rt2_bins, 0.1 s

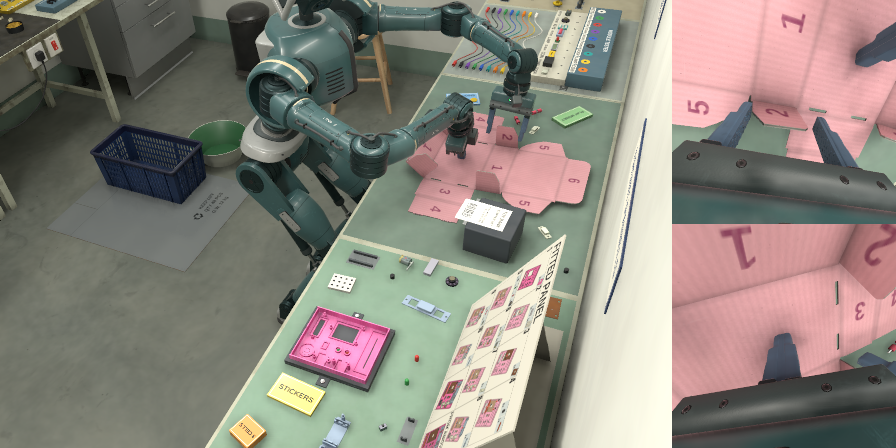R 467 8 15, 1 36 -93, 0 93 36, 0. L 561 103 47, -7 -14 -99, -100 1 7, 78. Base. Camera 791 -1419 1082, -34 66 -67, 91 40 -6

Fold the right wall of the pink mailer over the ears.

0 128 128 128 128 128 128 255 126 128 132 128 133 127 74 128 128 128
